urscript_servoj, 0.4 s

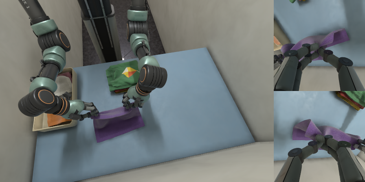R joints 27 -10 83 15 -107 -105, 549 -74 182, 0 40 -92, -41 84 36, 0, tips 0 0 143, 12 0 143, -12 8 147. L joints 23 -8 89 14 -107 -108, 541 99 182, 5 -37 -93, 44 84 -31, 0, tips 0 6 145, 12 -9 146, -12 -7 148. Torso joints 800. Base. Camera 724 96 760, -39 8 -92, 19 98 0
servoj([0.4633, -0.1798, 1.4435, 0.2613, -1.8637, -1.8324]) # right
rq_move(255) # right
set_thumb([0.000, 0.000, 0.143]) # right
set_index([0.012, 0.000, 0.143]) # right
set_middle([-0.012, 0.008, 0.147]) # right
servoj([0.4053, -0.1471, 1.5477, 0.2522, -1.8721, -1.8842]) # left
rq_move(255) # left
set_thumb([0.000, 0.006, 0.145]) # left
set_index([0.012, -0.009, 0.146]) # left
set_middle([-0.012, -0.007, 0.148]) # left
set_torso([0.800])
set_base([0.000, 0.000, 0.0000])

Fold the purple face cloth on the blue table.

servoj([0.4542, -0.1731, 1.4125, 0.2841, -1.8709, -1.8718]) # right
rq_move(254) # right
set_thumb([0.000, 0.023, 0.127]) # right
set_index([0.012, -0.013, 0.135]) # right
set_middle([-0.012, -0.017, 0.133]) # right
servoj([0.3494, -0.1325, 1.5858, 0.2845, -1.8665, -1.8488]) # left
set_thumb([0.000, -0.023, 0.126]) # left
set_index([0.012, 0.012, 0.135]) # left
set_middle([-0.012, 0.019, 0.133]) # left
